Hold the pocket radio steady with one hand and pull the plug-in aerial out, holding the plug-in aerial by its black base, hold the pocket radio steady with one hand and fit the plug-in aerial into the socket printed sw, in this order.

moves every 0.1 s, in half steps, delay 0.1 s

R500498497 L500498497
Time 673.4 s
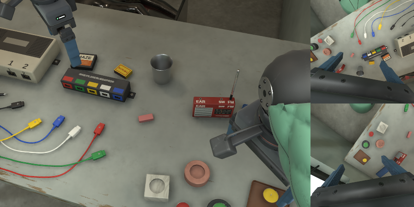C554 R539623305500600500445500583110e543587180 L447619377500600500445500583110e334583429

R504506510502508506500 L514504498502502496500
R509518535506520513495 L538514504503506492495
R516532558508532522500 L563524509504512486500
R522544574511540528492 L583534513504514480497
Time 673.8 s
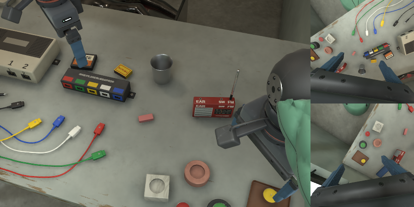C554 R540626311494600503453495588107e543589183 L453621378504600501447501585105e336584429

R524548580513544531500 L591538514507516478500e551512506
R521546580513544531497 L590536512509516477497e551510504
R517542575513546531500 L589534511507516475500e551516504
R514542575513546531497 L586536510506516476497e549522505
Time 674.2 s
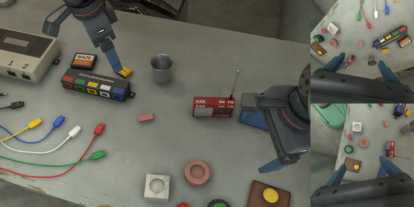C554 R545637328474595516487480597099e546598193 L473630381520598504458505591099e345586430

R517542575513548531500 L590538512506516476500
R519542574513546531497e506554540 L589540511507516478497
R516542571513546531500e503550531 L589540511507516478500
R514542568513546531497 L589540511507516475497
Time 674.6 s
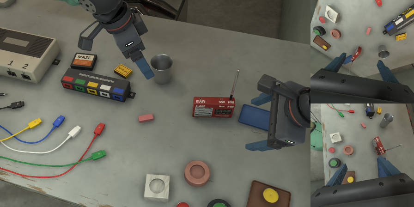C554 R549647345462585536527473593093e548608200 L492639384536593505471506595093e355590431

R511540565515546529500 L587540509507516475500
R510538560515546529497 L584542509506516476497e551534501
R509538556513548531500 L583544507506514476500e552534500
R506538553515548532497 L583546507507514475497e552544500
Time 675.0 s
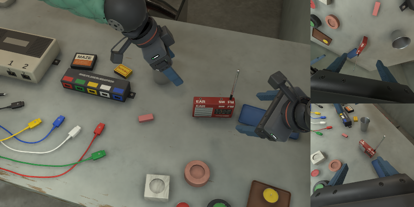C554 R552656359460572557562476575087e548619203 L511649387551586503483506598087e364597431

R505538549515548532500 L580552507507516475500e554552498
R505534543513546531497 L577554507506516476497e548550498
R502528536514544528500 L569556504507516478500e551550495
R499524527514544528500 L562558502507514478500e544554496
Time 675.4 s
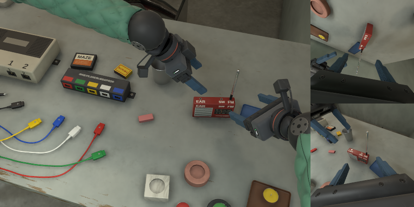C554 R554665370468557576588488546081e548628204 L529661388565576500496503600081e373605431

R499514517511534522500 L545548500506510482500e534550497
R499506508507522515500 L527532498502508487500e526534496
R497498503505512509500 L511516498502504493500e519524497
L502504499e516514497
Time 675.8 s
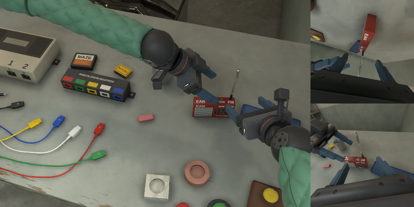C554 R554669374478547585597500525081e548630202 L537671389573569497503500600081e378613431

R499496498500502500500
hold
L500496497
hold
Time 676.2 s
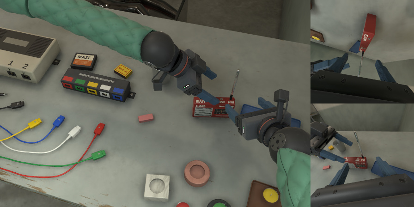C554 R554669374479547586597500524081e548629202 L537671389573568498503500600081e379614431

hold
R497494497 L497496497
R497492497 L496494495
hold
R497496497
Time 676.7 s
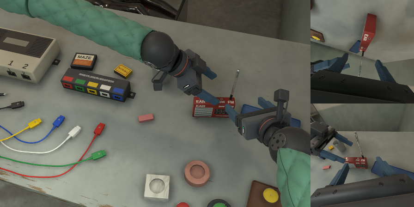C554 R554668374479547586597500524081e548629202 L537671389573568498503500600081e379614431

hold
hold
R497506505500500500488 L499516498500502500492
R493514514500500500470 L499538498500500500480
R491524523 L502556499
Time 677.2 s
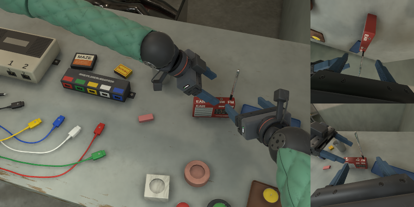C554 R554669375479547586597500524081e548629202 L537672388573568497504500600081e379614431

R491526526500500500471 L509562498500500500491e529538494
R491524526 L517562498e537532491
R491520526500500500495 L524552497502500499496
R493512519 L523532496
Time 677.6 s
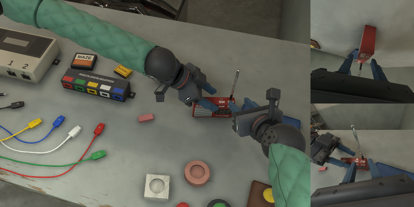C554 R552675381478547586597500524035e548633208 L540686389573569497503500600052e382621430

R494506511 L516518497
R495500504 L507506496
hold
hold
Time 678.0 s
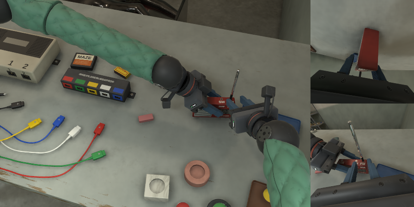C554 R551677384478547586597500524030e547634212 L543692389573568498503500600048e386624429

L500498497500500500460
L500498497500500500460
L500496497500500500460
L499496498500500500473
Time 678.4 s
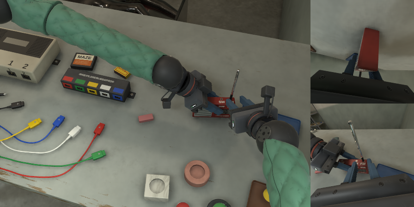C554 R551678384478547586597500524030e547634212 L544692388573568498503500600027e386625429

hold
L497500497
L497502497
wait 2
R498504513502500499490
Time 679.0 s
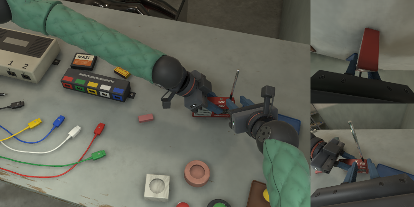C554 R551677384478547586597500524030e547634212 L543692389573568498504500600028e386625429

R494510526e492524539
R491512529500500500500e491522545
R491508523e492520536
R495506515e492522528
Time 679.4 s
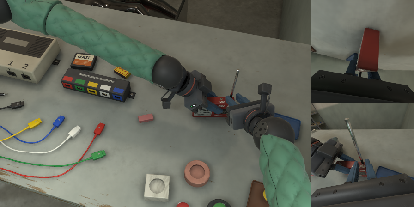C554 R550680388478547586597500524020e546636216 L543692389573568497504500600028e386624429

R497500508e494520524
hold
L500504497
R500496497500500500480
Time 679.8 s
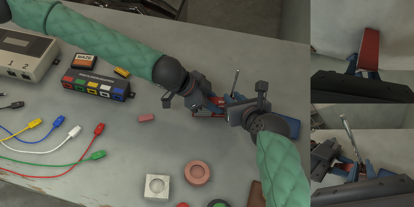C554 R550681391478547586597500524020e546636219 L543692389573568497504500600028e386625429

hold
hold
hold
R499496498
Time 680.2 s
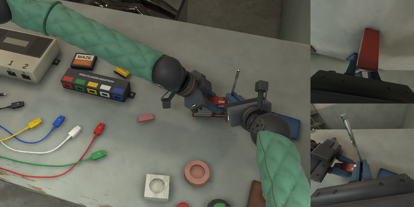C554 R550681391478547586597500524006e546636219 L543692389573568498503500600028e386625429

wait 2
R499492498 L499506496
R499490498 L499508496
R499484498
R499478498 L499510496
R500474497 L499508496
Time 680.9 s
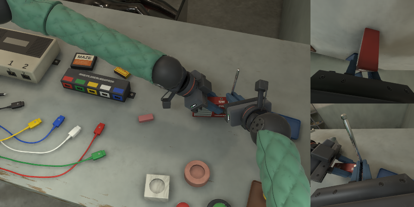C554 R550681391478548585597500524006e546636219 L543692389573568498503500600028e386625429

R499472496 L499508496
R499482496 L499504496
R499488498
R499492498
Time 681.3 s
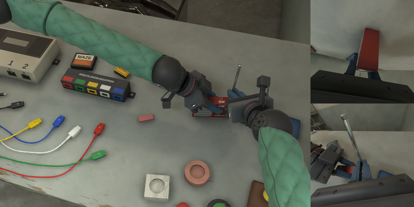C554 R550676391479547586597500524006e546634219 L543692389573568497503500600028e386625429

hold
hold
R487496498
R477496498
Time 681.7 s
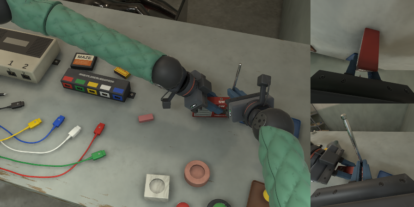C554 R550676391478547586597500524006e546633219 L543692389574568497504500600028e386625429

R472498498
R472498498
R479500497
R487502498
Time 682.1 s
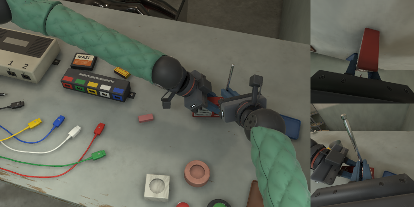C554 R545676391478547586597500524006e547631219 L543692389574568497504500600028e386625429

R495508497
R497510497
R499514498
R499516498e495528512
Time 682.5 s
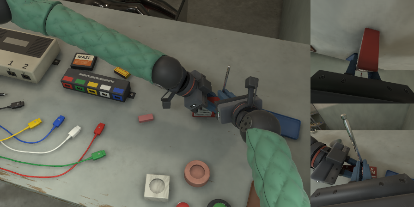C554 R543678391478547586597500524006e547632219 L543692389574568497504500600028e386625429

R499520496e495526510
R499522498e495528512
R499522498
R499524498
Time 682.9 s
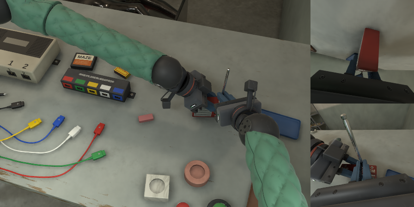C554 R543680391478546586597500524006e546634219 L543692389574568497504500600028e386625429

hold
R499512498
R499508498
R499500498
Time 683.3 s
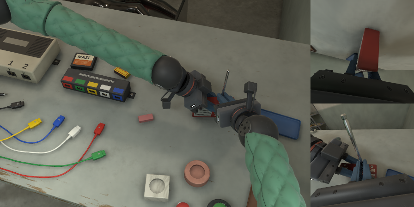C554 R543681391478546586597500524006e546635219 L543692389574567497504500600028e386625429

R499496498
R499492498
hold
hold
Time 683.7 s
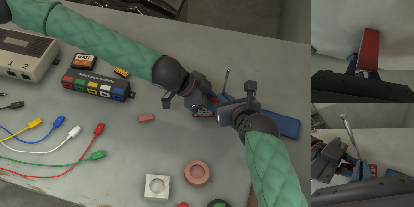C554 R543681391478547586597500524006e546633219 L544692389574567497504500600028e386625429

L497502497
R499494496502500499520 L499500496500500503520
hold
R499496496 L500498497
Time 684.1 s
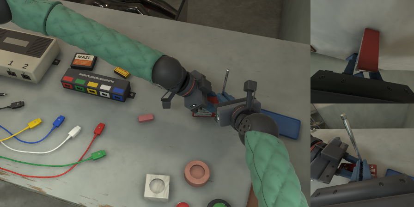C554 R543681391479547586597500524006e546633219 L543692389573568497504500600045e386625429

hold
L497496497
hold
hold
R499496498
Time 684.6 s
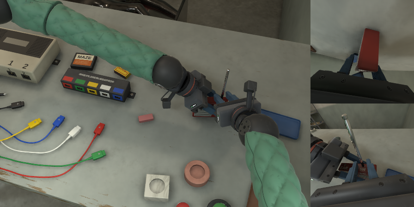C554 R543681391479547586597500524026e546633219 L543692389573568497504500600048e386625429

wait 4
L500496494
hold
hold
L499498498
hold
R501492489500500500504 L492490497502500499504
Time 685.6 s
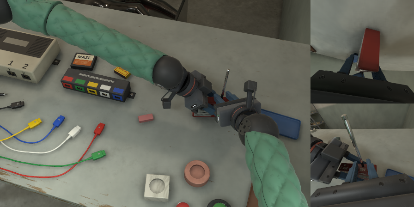C554 R543681391479547586597500524026e546633219 L544692388573568497504500600048e386625429

R505482475 L480476496
R507466459500500500507 L472456498500500500510e485480505
R509452450 L466436498
R513442444500500500507 L465424499500500500507
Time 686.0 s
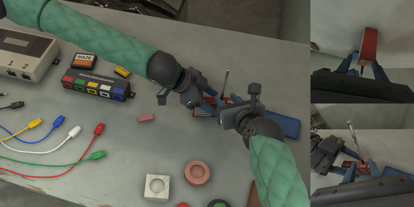C554 R545677385479547586597500524036e547631214 L539685389573568498503500600058e382622430

R511442448 L470424496e480468504
R510446457500500500503 L477430498500500500503e490468501
R508456464 L483442499
R505472475 L487464498
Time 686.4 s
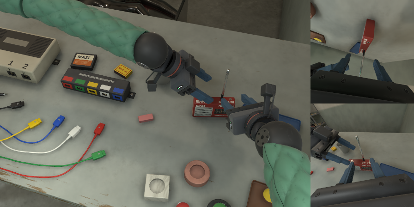C554 R547665375479547586597500524046e548625203 L533670389574568498503500600068e375614432

R502484487 L493482498
hold
R499496498
Re499512511
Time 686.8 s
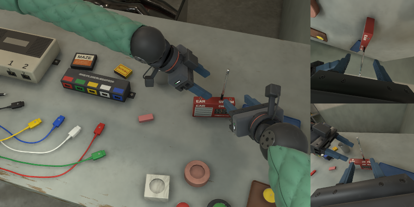C554 R548663373479547586597500524046e548623200 L532667389573568497503500600068e373612432

hold
hold
hold
hold
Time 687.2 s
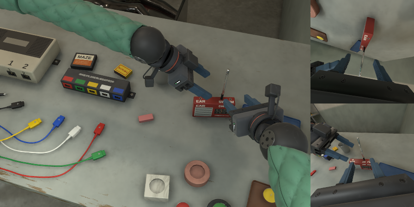C554 R548663373479547586597500524046e548623200 L532667389573568497503500600068e373612432

hold
hold
hold
hold
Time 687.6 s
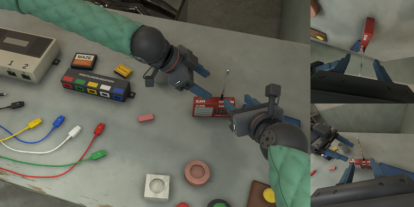C554 R548663373479547586597500524046e548623200 L532667389573568497503500600068e373612432

hold
hold
hold
hold
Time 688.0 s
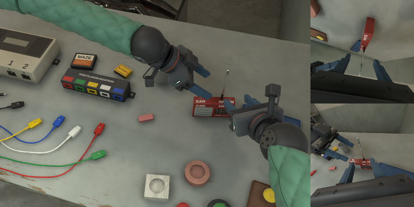C554 R548663373479547586597500524046e548623200 L532667389573568497503500600068e373612432

done
